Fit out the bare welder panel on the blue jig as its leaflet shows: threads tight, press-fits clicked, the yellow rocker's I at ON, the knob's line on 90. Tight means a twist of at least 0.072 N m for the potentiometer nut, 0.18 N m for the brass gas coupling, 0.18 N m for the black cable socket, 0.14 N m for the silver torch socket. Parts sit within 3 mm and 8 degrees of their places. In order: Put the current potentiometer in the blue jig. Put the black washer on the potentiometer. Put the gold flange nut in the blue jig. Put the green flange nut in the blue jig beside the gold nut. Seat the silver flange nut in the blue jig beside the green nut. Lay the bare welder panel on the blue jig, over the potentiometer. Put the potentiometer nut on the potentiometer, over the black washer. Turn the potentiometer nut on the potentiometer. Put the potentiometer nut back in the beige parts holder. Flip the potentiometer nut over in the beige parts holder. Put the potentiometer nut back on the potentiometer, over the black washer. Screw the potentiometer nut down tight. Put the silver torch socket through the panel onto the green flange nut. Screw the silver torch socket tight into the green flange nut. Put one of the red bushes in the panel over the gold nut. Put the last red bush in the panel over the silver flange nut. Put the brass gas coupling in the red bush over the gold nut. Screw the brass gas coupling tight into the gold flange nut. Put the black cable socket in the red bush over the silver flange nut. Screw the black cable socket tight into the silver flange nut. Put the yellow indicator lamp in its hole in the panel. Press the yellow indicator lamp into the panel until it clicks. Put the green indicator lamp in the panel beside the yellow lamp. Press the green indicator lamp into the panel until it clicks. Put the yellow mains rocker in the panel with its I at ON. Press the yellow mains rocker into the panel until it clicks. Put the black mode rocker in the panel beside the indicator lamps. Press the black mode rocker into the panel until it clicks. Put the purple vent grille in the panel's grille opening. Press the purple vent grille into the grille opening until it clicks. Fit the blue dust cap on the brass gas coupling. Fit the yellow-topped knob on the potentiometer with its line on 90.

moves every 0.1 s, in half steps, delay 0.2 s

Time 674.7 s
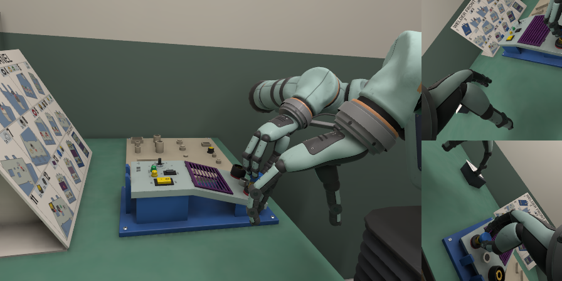C517 R527556383475596494420475445016t513525604i521553605m506553606e543534471 L529549333500600500600500498081t513510603i517412605m503412605e582498263

hold
hold
R502496500500502500500
hold
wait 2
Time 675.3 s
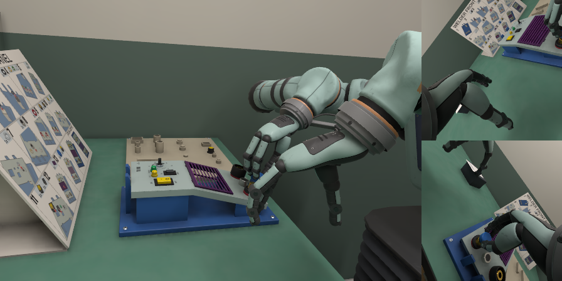C517 R527556383475597494420476445016t513525604i521553605m506553606e542534470 L529549333500600500600500498081t513510603i517412605m503412605e582498263

R502500502
R500504502
R498506502
R498506500
R500508500
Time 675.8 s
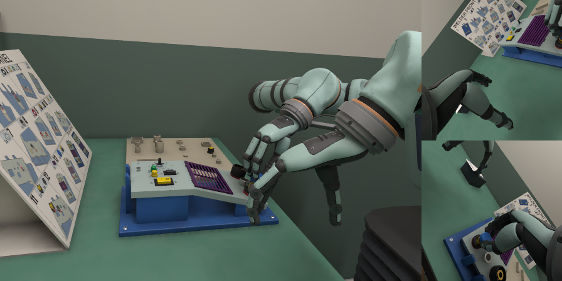C517 R527557383475597494420476445016t513525604i521553605m506553606e542534470 L529549333500600500600500498081t513510603i517412605m503412605e582498263

R500508500
R500508500
R500508500
R500506500
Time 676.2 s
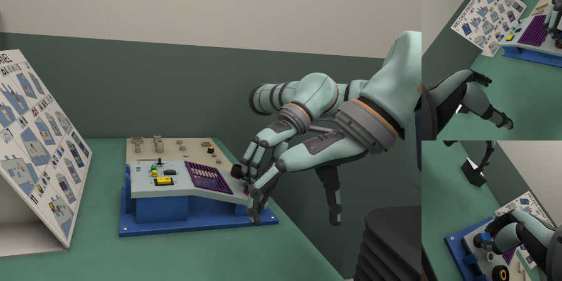C517 R526559383475597494420476445016t513525604i521553605m506553606e543536471 L529549333500600500600500498081t513510603i517412605m503412605e582498263

R500506500
R498508500
R498510500
hold
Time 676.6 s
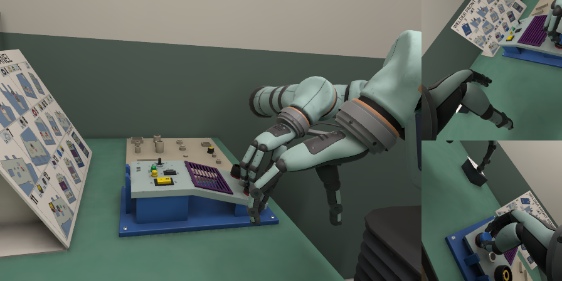C517 R526561383475597494420475445016t513525604i521553605m505553606e543538471 L530549333499600500600501498081t513510603i517412605m503412605e582498263

hold
R500506502
hold
R500498500500500500500
hold
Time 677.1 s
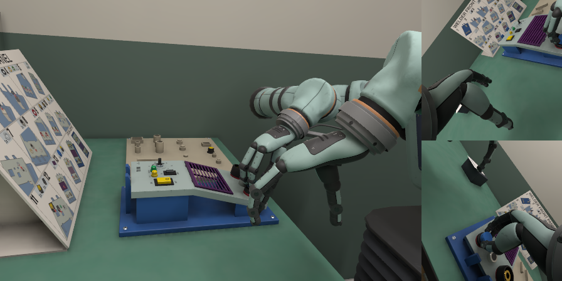C517 R526561382474596493420475445016t513524604i521553605m505553606e543538471 L530549333500600500600500498081t513510603i517412605m503412605e582498263

hold
hold
R502498500
hold
hold
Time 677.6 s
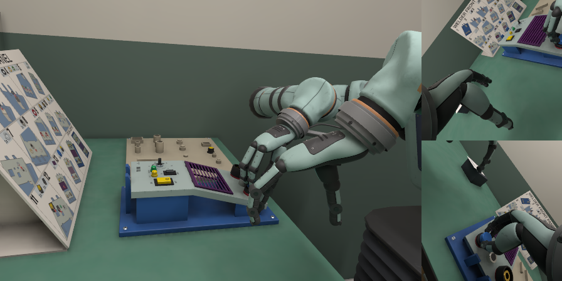C517 R526561382474596493420475445016t513524604i521552605m505552606e543538471 L529549333500600500600500498081t513510603i517412605m503412605e582498263

hold
hold
R502498500
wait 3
Rt501513496i498494498m500493497
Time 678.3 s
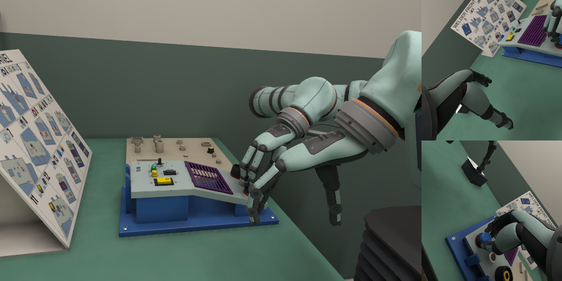C517 R526561382474596493420475445017t512523604i520552605m506553606e543538470 L529549333500600500600500498081t513510603i517412605m503412605e582498263

Rt500502500i500499500m500499500
Rt500499500i500501500m500501500
Rt500499500i500502500m500502500
Rt500499500i500502500m500502500
Rt500498500i500503500m500503500
Rt500496500i500505500m500506500
Rm500505499
Rt501499500
Ri499501500m500501500
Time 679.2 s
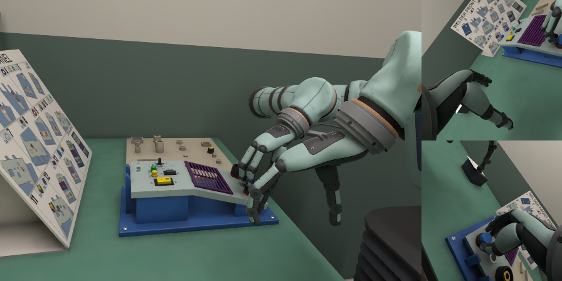C517 R526561382475596494420475445026t512519605i521557605m506558606e543538470 L529549333500600500600500498081t513510603i517412605m503412605e582498263

R502496502
R503498504
R503496504502500500500
R504488501
R501480514
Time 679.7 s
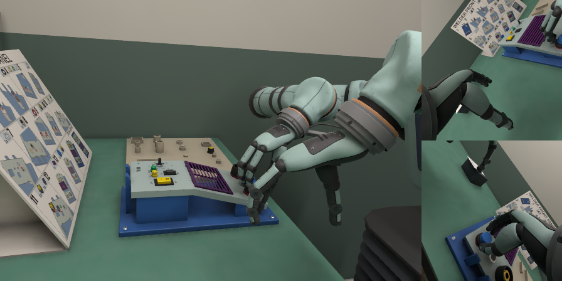C517 R526561383475596493420475445028t513519605i520559605m506560606e543538471 L529549333500600500600500498081t513510603i517412605m503412605e582498263

R492474549501498496500
R481474579502498491500
R477482597502498491500
R474492603502498491500
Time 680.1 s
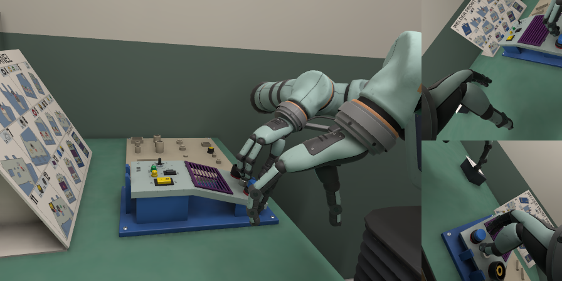C517 R525558387476597495420477445028t513519605i520559605m506560606e546534476 L529549333500600501600500498081t513510603i517412605m503412605e582498263

R472500604502498489500
R472506602502498489500
R472510602504498491500
R472512602504498491500
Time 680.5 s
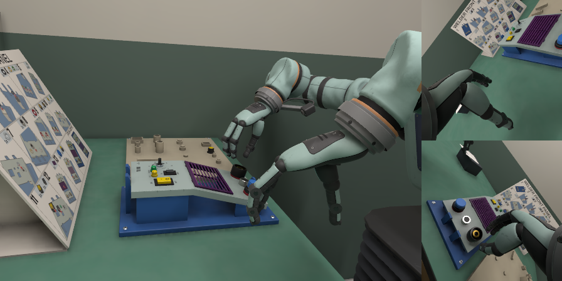C517 R519556410483599496420484443028t513519605i520559605m506560606e564526497 L529549333500600500600500498081t513510603i517412605m503412605e583498263

R474512601502498491500
R474512601502498491500
R474510601504500491500
R475510599504500491500
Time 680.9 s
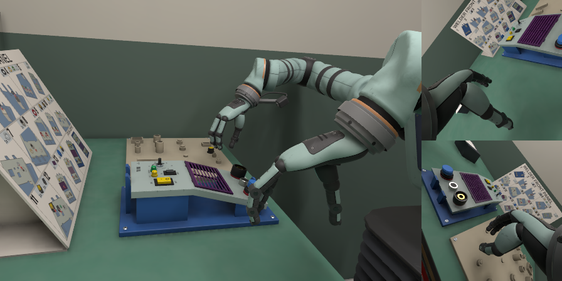C517 R513559432491600497420491441028t513519605i520559605m506560606e582515506 L529549333500600500600500498081t513510603i517412605m503412605e582498263

R477510588504498491500
R482508571503498493500
R491504547
R497500527502500498500
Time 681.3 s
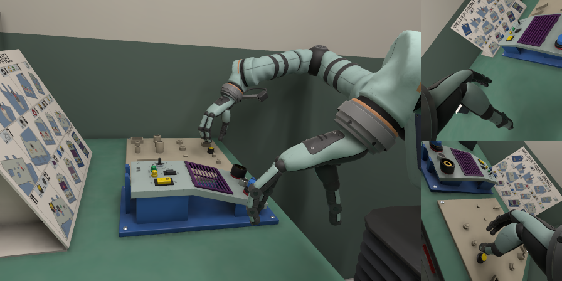C517 R507562454498600499420498440028t513519605i520559605m506560606e588507506 L529549333500600500600500498081t513510603i517412605m503412605e582498263

R501498514
R501498506502500500500
hold
hold
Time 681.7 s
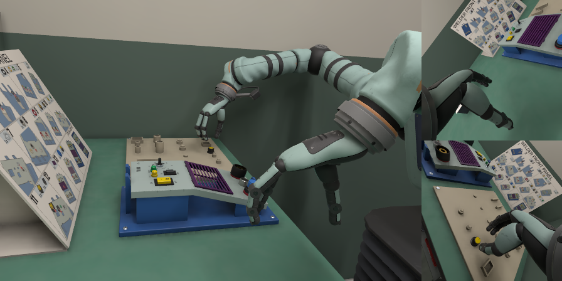C517 R505563461500600499420500440028t513519605i520559605m506560606e589507506 L529549333500600500600500498081t513510603i517412605m503412605e582498263

hold
hold
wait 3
R507512494500498500500
R511526492
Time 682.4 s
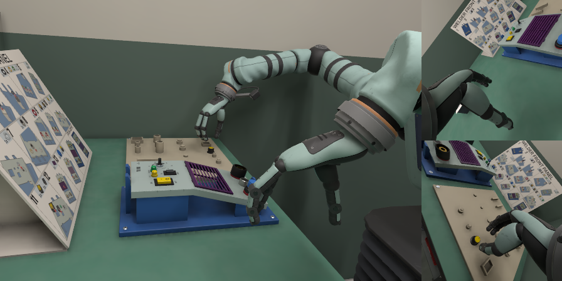C517 R505563461500600500420500440028t513519605i520559605m506560606e589507506 L529549333500600500600500498081t513510603i517412605m503412605e582498263

R507528494500498500500
R504524497
R502516500
R502510500
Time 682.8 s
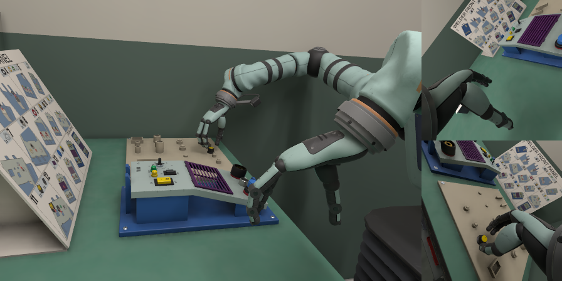C517 R506569460500600500421500439028t513519605i520559605m506560606e588509507 L529549333500600500600500498081t513510603i517412605m503412605e582498263

R504506499
R504502499
R502500500
hold
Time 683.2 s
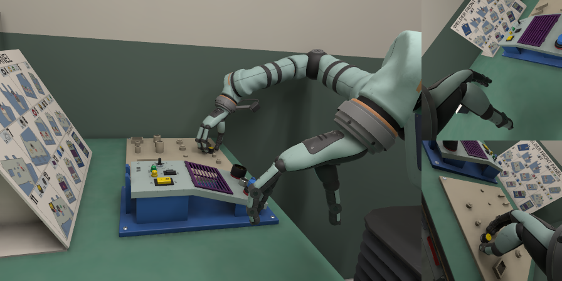C517 R506572460500600500421500439028t513519605i520559605m506560606e588511507 L529549333500600500600500498081t513510603i517412605m503412605e582498263

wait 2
Rt500506500i500496500m500494500
hold
Ri500496500m500494500
Rt500505500i500496500m500494500
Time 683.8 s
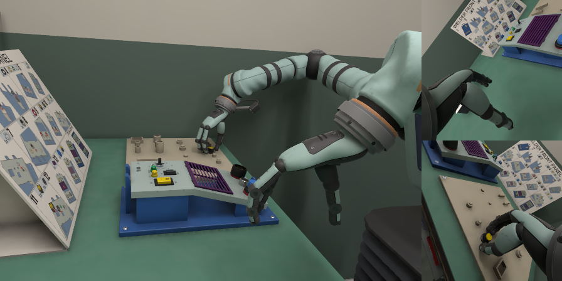C517 R506572460500600500421500439027t513520605i520559605m506559606e587511507 L529549333500600500600500498081t513510603i517412605m503412605e582498263

Rt500505500i500496500m500494500
Rt500505500i500496500m500494500
Rt500501500i500495500m500494499
Rt500505499i500499500m500497499
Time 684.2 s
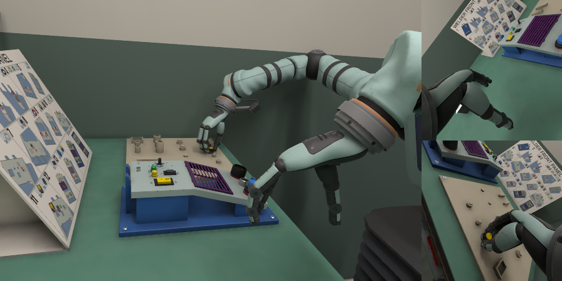C517 R506572460500600500421500439014t513526605i520553605m506551606e587511507 L529549333500600500600500498081t513510603i517412605m503412605e582498263

Rt501511496i499497498m499496497
Rt501518493i499495497m499494496
R504494499t501518493i499493497m499493496
R504490499t501515495i499491498
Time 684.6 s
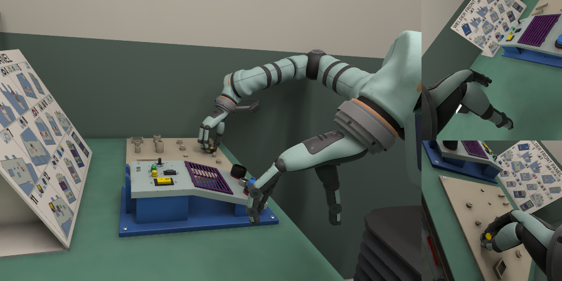C517 R506572460500600500421500439012t513526605i520552606m506549606e587511507 L529549333500600500600500498081t513510603i517412605m503412605e582498263

R504486499
R502484500i498491497m500493497
R494478483500502502500i498491497
R484470450
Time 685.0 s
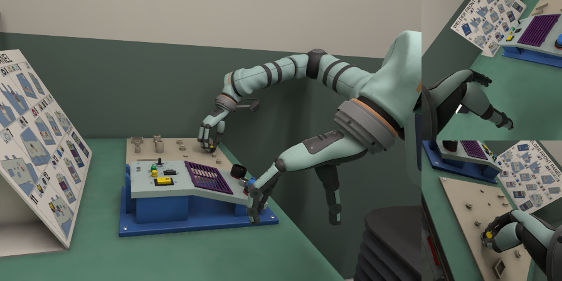C517 R506571460500600500421500439008t513530604i520553605m505549605e588510507 L529549333500600500600500498081t513510603i517412605m503412605e582498263

R475466426500504500500
R470466414500506500500
R469468410500506500500
R469470408500506502500
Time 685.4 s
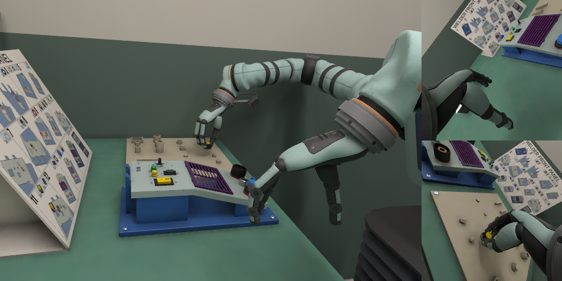C517 R502566451500600500420500441009t513529604i520552605m505548605e582517506 L529549333500600500600500498081t513510603i517412605m503412605e582498263

R469472406500506502500
R469472408498506500500
R467472411498506500500
R467472409500506502500
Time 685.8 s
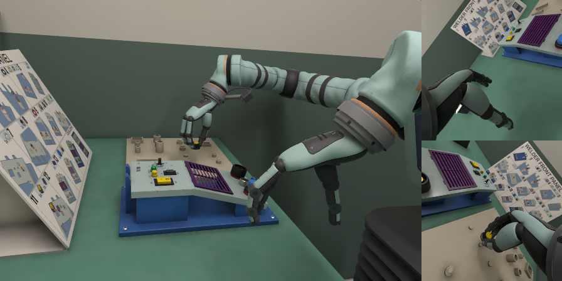C517 R495560431500600501417501444009t513529604i520552605m505548605e564527497 L529549333500600500600500498081t513510603i517412605m503412605e582498263

R469472408500506502500
R469472410498506502500
R471476416498504502500
R475484428500504500500
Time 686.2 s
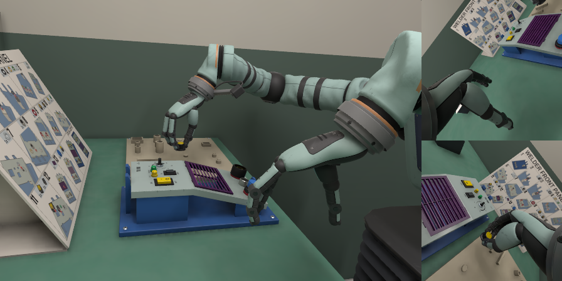C517 R488555413500600501415501448009t513529604i520552605m505548605e549528481 L529549333500600500600500498081t513510603i517412605m503412605e582498263

R481492447
R489498466498502502500
R496500480
R498498490
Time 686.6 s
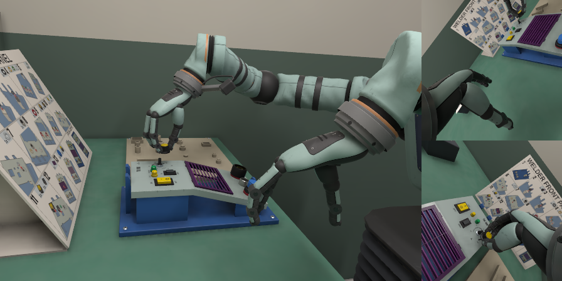C517 R481551395501600501413501451009t513529604i520552605m505548605e540527466 L529549333500600500600500498081t513510603i517412605m503412605e582498263

hold
R502498500
hold
hold
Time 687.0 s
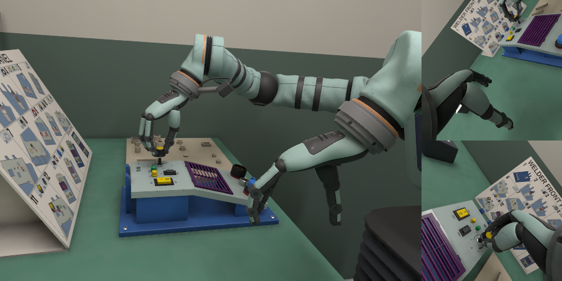C517 R480551392500600500413500451009t513529604i520552605m505548605e539527463 L529549333500600500600500498081t513510603i517412605m503412605e583498263

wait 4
R502498502t501515495i499490497m500494498
R503500505498496500500
R502502508498494500500
R501504504
R502508502500498500500
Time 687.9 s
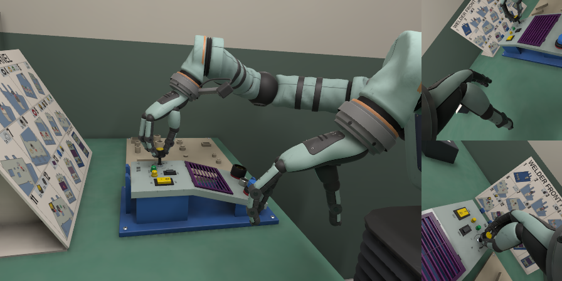C517 R480552392500600500413500450008t513529604i521552605m505548605e539528464 L529549333500600500600500498081t513510603i517412605m503412605e583498263

R504508499
R502506500
R502508502
R502502502
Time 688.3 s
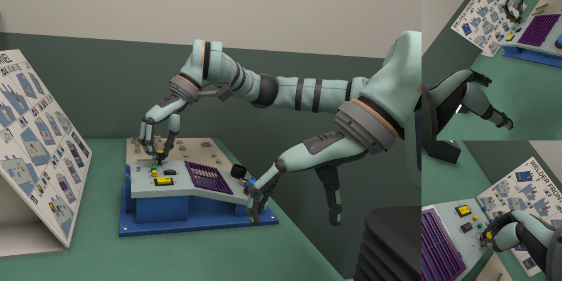C517 R480553392500600499414499448008t512529604i521552605m505549605e539529465 L529549333500600500600500498081t513510603i517412605m503412605e583498263

R502500502
hold
hold
hold
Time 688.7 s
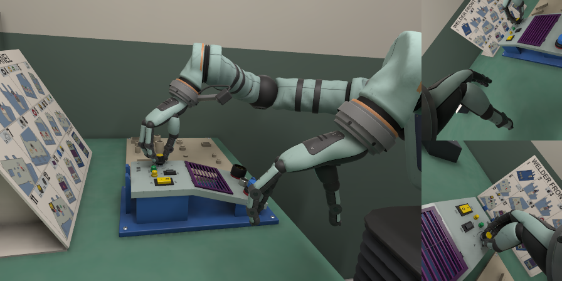C517 R480555392500600499414499448008t512529604i521552605m505549606e540530465 L529549333500600500600500498081t513510603i517412605m503412605e583498263

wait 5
Rt503515495i497490496
hold
hold
R503496504
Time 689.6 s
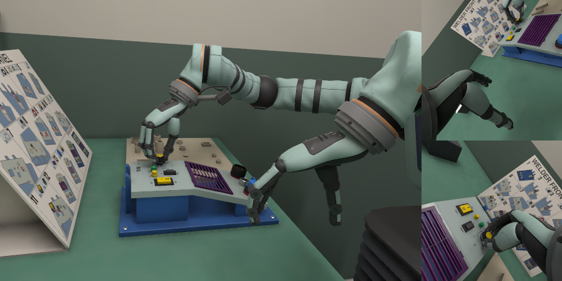C517 R480555392500600499414499448008t513529604i520552605m505548606e540530465 L529549333500600500600500498081t513510603i517412605m503412605e583498263

R503496504500502500500
R502498502
R502502502
R502506502
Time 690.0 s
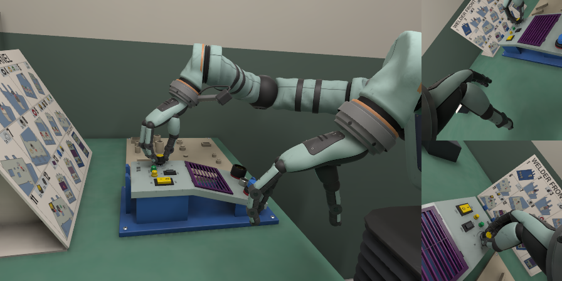C517 R480555393500600499414500449008t514529604i519553605m505548605e540530465 L529549333500600500600500498081t513510603i517412605m503412605e583498263

R502508502
R502510502t500514495m500495498
R502514502
R500514502
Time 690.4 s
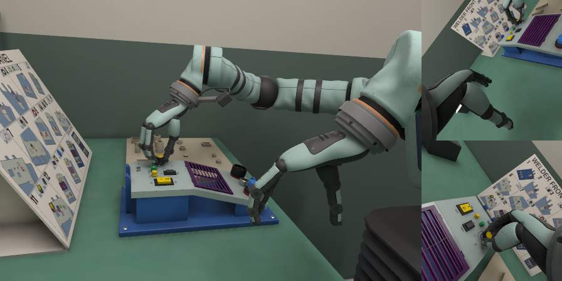C517 R480556392499600499414499449008t514529604i519553605m505548605e540530465 L530549333499600500600501498081t513510603i517412605m503412605e583498263

hold
R502512502
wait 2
R500498502500500500500
hold
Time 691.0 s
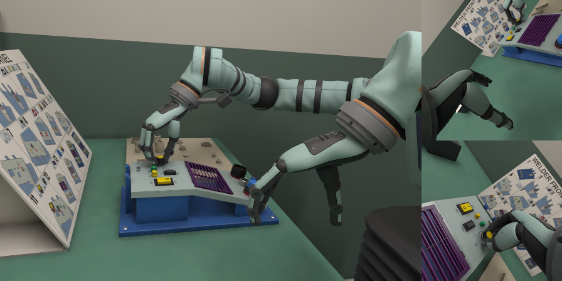C517 R480556392499600499414499449008t514529604i519552605m506548605e540531465 L530549333500600500600500498081t513510603i517412605m503412605e582498263

hold
hold
R502496502
hold
Rt499515495m500496498
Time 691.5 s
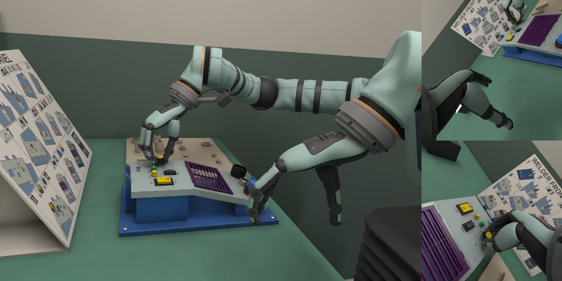C517 R480556392499600499414499449008t514529604i519552605m506548605e540531465 L529549333500600500600500498081t513510603i517412605m503412605e582498263

hold
Rt499511497i499493498m500497499
Rt500503499i500498499m500499499
Rt500499500i500501500m500501500
Rt500499500i500501500m500501500
Rt500498500i500502500m500502500
Rt500498500i500502500m500503500
R502498500t500493500i500506500m500509500
